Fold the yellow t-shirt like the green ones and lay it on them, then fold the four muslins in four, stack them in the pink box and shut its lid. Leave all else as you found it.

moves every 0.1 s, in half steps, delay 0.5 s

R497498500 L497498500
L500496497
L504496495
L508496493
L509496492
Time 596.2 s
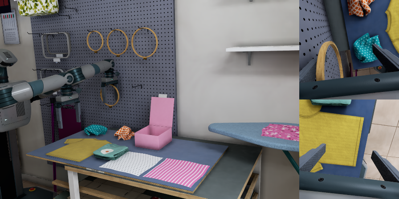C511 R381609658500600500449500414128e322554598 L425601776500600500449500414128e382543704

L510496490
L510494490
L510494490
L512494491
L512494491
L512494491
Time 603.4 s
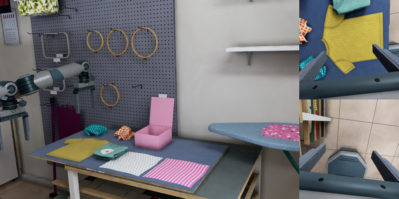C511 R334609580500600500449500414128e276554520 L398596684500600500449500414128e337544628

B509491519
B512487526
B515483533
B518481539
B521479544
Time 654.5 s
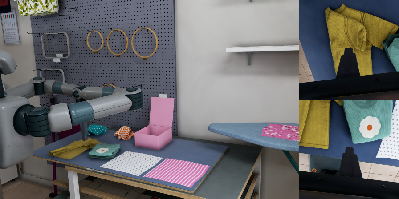C511 R404628643500600500587500451000e476563599 L391634694478597513584526453000e323556701

R435504521 L508500503496500495504
R428504524500500500504 L508502503496500495500
R421506526500500500506 L510504503496500492504
R418508527 L512506504496500492500
R414510529 L512506504494500491505
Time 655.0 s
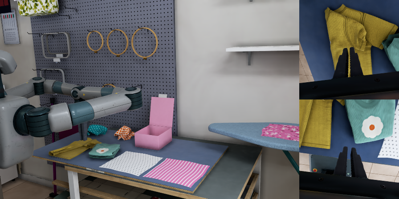C511 R401628643500600500587500451010e475562601 L392634694479597513585525453006e323556701

R413512528 L512508504494500491500
R414514529502500501506e438504571 L510508503494500491505
R415516527 L510512503494500491500
R419518525502500501503 L509512504496500489505e490512507
R422520525 L509514504496500489500
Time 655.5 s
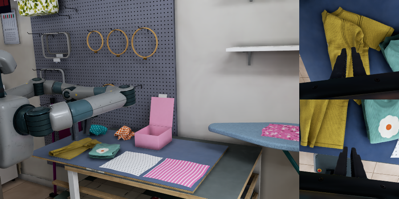C511 R387629648500600500587499451010e466561615 L394635695483598510586520452019e322558702

R428522524500500500504 L510514503496500489505
R435524521 L510518503494502491500
R441526519500500500503 L510518500494502491505
R450526518 L507520500494500491500
R457526515502500501503 L507518500494500491505
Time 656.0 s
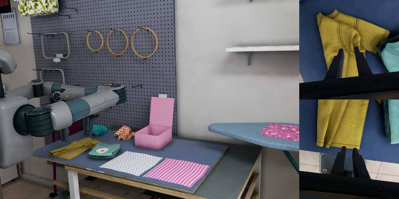C511 R371632654500600500587500451019e453562629 L396638696489599506587513452029e320560703

R466526512 L506518499494500488500
R474528508 L504518498494500491500
R482530507 L502520497496500492500
R486530505 L501522498
R490530503 L501524498
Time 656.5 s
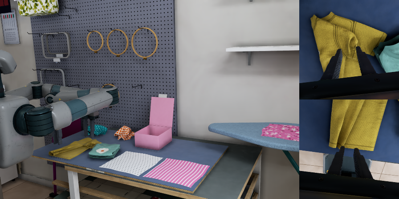C511 R360638658500600499587499451029e442565638 L398641696495600503587506451044e318563705

R490532503 L498524499
R493534502 L498526499
R494534501 L498526499
R496532502 L500524497
R497530500 L500524497
